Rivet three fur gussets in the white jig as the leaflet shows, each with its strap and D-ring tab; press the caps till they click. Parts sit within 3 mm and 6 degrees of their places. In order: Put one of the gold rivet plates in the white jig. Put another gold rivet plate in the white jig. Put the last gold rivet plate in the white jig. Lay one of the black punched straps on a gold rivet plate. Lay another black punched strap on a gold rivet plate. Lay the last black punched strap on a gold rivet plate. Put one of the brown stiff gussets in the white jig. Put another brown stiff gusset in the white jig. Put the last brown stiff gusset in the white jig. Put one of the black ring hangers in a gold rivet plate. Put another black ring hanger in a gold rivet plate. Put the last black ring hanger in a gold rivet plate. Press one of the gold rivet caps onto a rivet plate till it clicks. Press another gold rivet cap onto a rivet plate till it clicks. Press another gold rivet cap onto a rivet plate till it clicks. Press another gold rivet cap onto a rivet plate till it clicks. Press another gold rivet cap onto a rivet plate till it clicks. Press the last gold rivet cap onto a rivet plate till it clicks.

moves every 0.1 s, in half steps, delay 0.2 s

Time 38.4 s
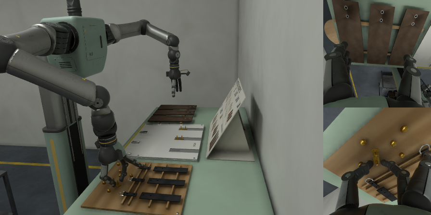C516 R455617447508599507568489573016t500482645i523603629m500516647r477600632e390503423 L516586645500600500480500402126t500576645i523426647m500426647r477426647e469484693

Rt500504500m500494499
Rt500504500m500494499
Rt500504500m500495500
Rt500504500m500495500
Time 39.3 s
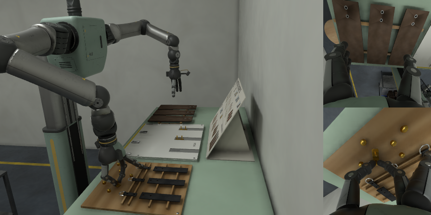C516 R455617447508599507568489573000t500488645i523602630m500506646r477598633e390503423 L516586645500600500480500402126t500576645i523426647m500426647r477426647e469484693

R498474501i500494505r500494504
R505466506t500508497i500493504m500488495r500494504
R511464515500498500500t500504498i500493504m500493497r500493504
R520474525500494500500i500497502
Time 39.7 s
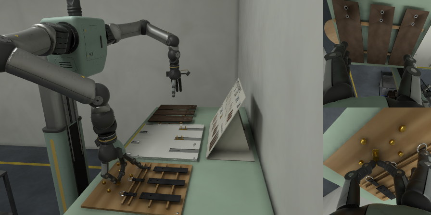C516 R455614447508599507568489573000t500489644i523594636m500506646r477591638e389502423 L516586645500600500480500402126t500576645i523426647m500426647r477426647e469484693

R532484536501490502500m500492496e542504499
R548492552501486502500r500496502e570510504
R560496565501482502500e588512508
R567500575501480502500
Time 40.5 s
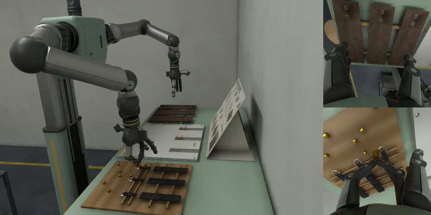C516 R474608467505599509553490584000t500488644i523587641m500506646r477581644e413505426 L516586645500600500480500402126t500576645i523426647m500426647r477426647e469484693

R569498578501480502500
R568498576501480502500
R569498578501482502500
R568498576500482500500
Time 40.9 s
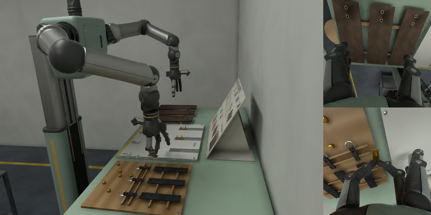C516 R489608485501599510541490591000t500488644i523587641m500506646r477580644e435508435 L516586645500600500480500402126t500576645i523426647m500426647r477426647e469484693

R566500573502480499500
R556508563503484500500
R545518549500488500500
R522526526e532510541
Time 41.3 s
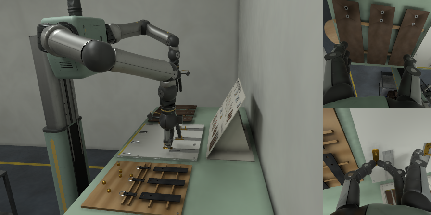C516 R506609504498599512526489596000t500488644i523587641m500506646r477580644e456511453 L516586645500600500480500402126t500576645i523426647m500426647r477426647e468484693

R505526506
R498516497
R498504497502500499500
hold
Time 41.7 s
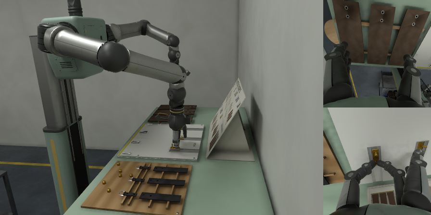C516 R510614509497599511522490597000t500488644i523587641m500506646r477580644e459513458 L516586646500600500480500402126t500576645i523426647m500426647r477426647e468484693

hold
hold
hold
R495500496
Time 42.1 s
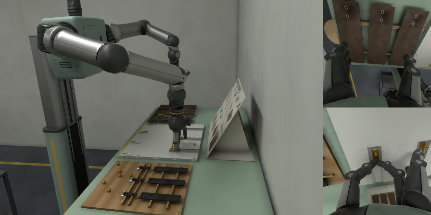C516 R511614509498599512522489597000t500488644i523587641m500506646r477580644e459513458 L516586645500600500480500402126t500576645i523426647m500426647r477426647e468484693

hold
hold
hold
R497498500501496502500
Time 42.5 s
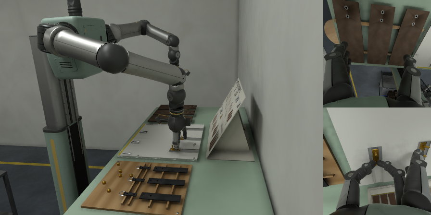C516 R510614508498599512522489597000t500488644i523588641m500506646r477580644e459513458 L516586645500600500480500402126t500576645i523426647m500426647r477426647e468484693

R497500500500494503500
R497502500500494503500
hold
R497502500500498500500
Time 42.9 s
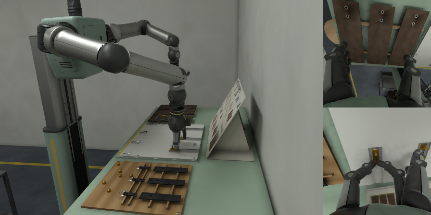C516 R510615509496599511520490598000t500488644i523588641m500506646r477580644e460513459 L516586645500600500480500402126t500576645i523426647m500426647r477426647e468484693

R497504500500498500500
R497508500
R497508500
hold
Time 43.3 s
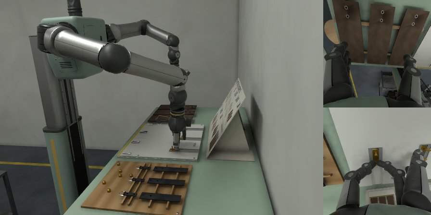C516 R510616509495599511518490598000t500488644i523588641m500506646r477580644e460514460 L516586645500600500480500402126t500576645i523426647m500426647r477426647e468484693

hold
R498498497
hold
hold
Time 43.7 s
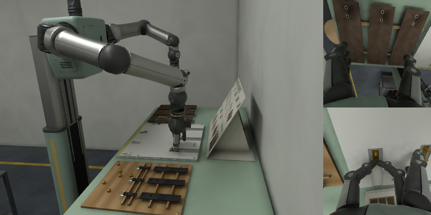C516 R510617509495599511518490598000t500488644i523588641m500506646r477580644e460514460 L516586645500600500480500402126t500576645i523426647m500426647r477426647e468484693

hold
Rt500503499i500501499m500496498
Rt500499500i500501500m500499500
Rm500501500
Rt500499500i500501499
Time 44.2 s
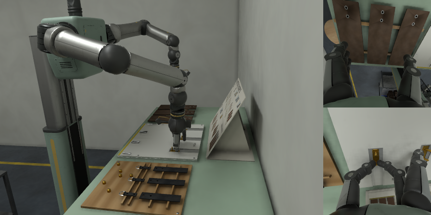C516 R510617509495599511518490598001t500488644i523587641m500507646r477580644e460514460 L516586646500600500480500402126t500576645i523426647m500426647r477426647e468484693

Rt500499500m500501500
Rt500498500
Rt500495500i500501499m500505500r500501499
Ri500508495m500507500r500511494
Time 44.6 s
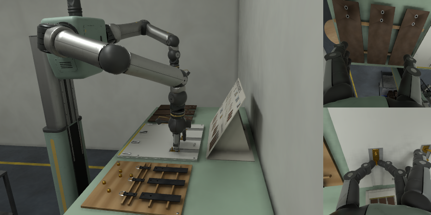C516 R510617509495599511518490598004t500487645i523587641m500509647r477580644e460514460 L516586645500600500480500402126t500576645i523426647m500426647r477426647e468484693

Rt500497500i500511492r500514492
Rt500497501i500511492r500517489
R497494500t500497501i500508493r500513491
R497484500m500501500r500508494
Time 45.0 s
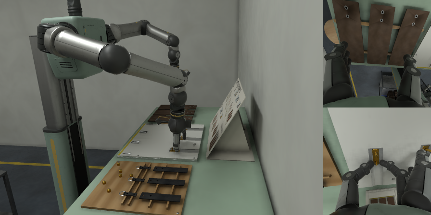C516 R510617509495599511518490598013t500484644i523594637m500514646r477588639e460514460 L516586646500600500480500402126t500576645i523426647m500426647r477426647e468484693

R496470495i500502498r500505496
R493458490499500498500t500500501i500504496
R487452482493502498500t500501500i500504496
R480450473486504495500
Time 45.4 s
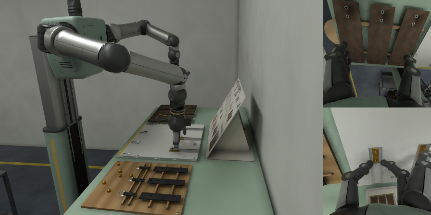C516 R510613508495599511518490598017t500482645i523598633m500516647r477601631e460513459 L516586645500600500480500402126t500576645i523426647m500426647r477426647e468484693

R478460474485504493500e494468485
R482474479488504494500e499470491
R489486485
R494494492497502500500i500504496
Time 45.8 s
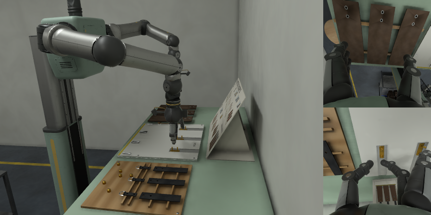C516 R507604504499600504520497598016t500482645i523598633m500516647r477602629e457506454 L516586645500600500480500402126t500576645i523426647m500426647r477426647e468484693

Ri500506494
hold
hold
Rt500497501i500504496m500503501
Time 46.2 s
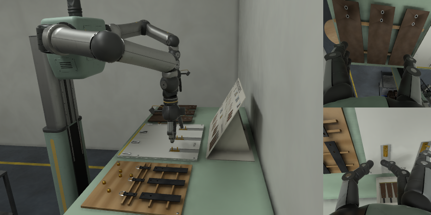C516 R506602502501600500521500598016t500482645i523598633m500516647r477602629e457504453 L516586645500600500480500402126t500576645i523426647m500426647r477426647e468485693

Rt500483505m500517505
Rt500465506m500537505
Rt500451500i500502498m500549499
Rt500455495m500541495
hold
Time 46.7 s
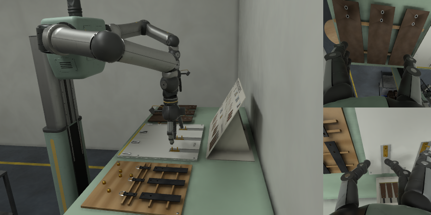C516 R506602502501600500521500598047t500468650i523599633m500533652r477602629e457504453 L516586645500600500480500402126t500576645i523426647m500426647r477426647e468485693

Ri500502498
hold
Rt500498499
R497500492t500503500i500506494m500497500
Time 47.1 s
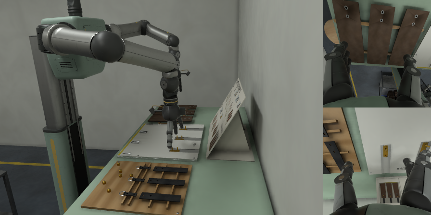C516 R506602502501600500521500598126t500426646i523597634m500572647r477602629e457504453 L516586645500600500480500402126t500576645i523426647m500426647r477426647e468485693

R495504479t500506500m500493500
R491510454t500509500m500491500
R489516427t500510499m500490499
R486520406t500509499m500490499
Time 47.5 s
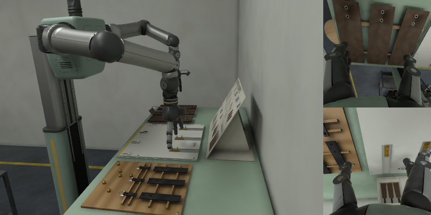C516 R506603500501600500521500598124t500428646i523597634m500569647r477602629e456504452 L516586646500600500480500402126t500576645i523426647m500426647r477426647e468485693

R485522397t500508499m500490499
R483526396t500506499m500490500e461498467
R484528403t500506500m500489501
R490528428499498498500t500507500m500489498
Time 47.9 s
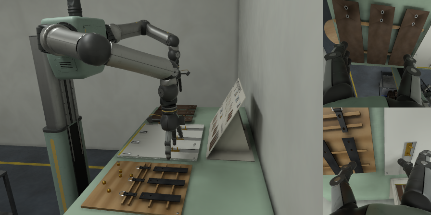C516 R504607481501600500521500598100t500439645i523598633m500556646r477602629e447505444 L516586645500600500480500402126t500576645i523426647m500426647r477426647e468485693

R494530462t500508500m500488493
R497524490t500509500m500489488
Rt500509499m500490487
R498500501t500509496m500495493
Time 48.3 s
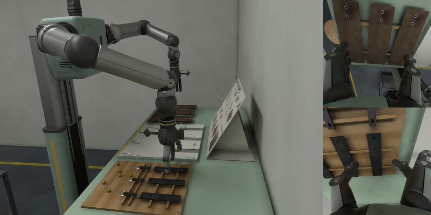C516 R502615466501600500520500598075t500447645i523598633m500540642r477602629e442507440 L516586645500600500480500402126t500576645i523426647m500426647r477426647e468484693

Rt500509492m500496495
Rt500509490m500496498
Rt500509487
Rt500509491m500499499
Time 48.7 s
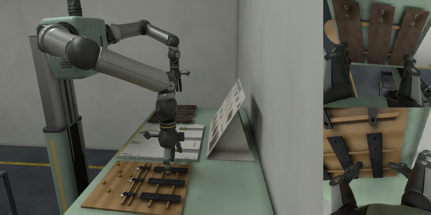C516 R502615466501600500520500598057t500457642i523598633m500532632r477602629e442507440 L516586645500600500480500402126t500576645i523426647m500426647r477426647e468484693

Rt500503501i500504496m500496499r500499501
Rt500496503i500505496m500499500r500501500
Rt500499498m500500501
Rt500503496
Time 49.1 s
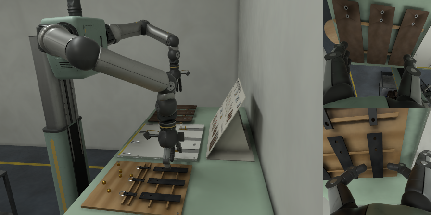C516 R502615466501600500520500598043t500468630i523598633m500529630r477602629e442507440 L516586645500600500480500402126t500576645i523426647m500426647r477426647e468484693

Rt500501499m500499500
Rt500502500i500499500m500495498r500498501
Rt500501499i500501499m500501499r500501499
Rt500500499m500500499
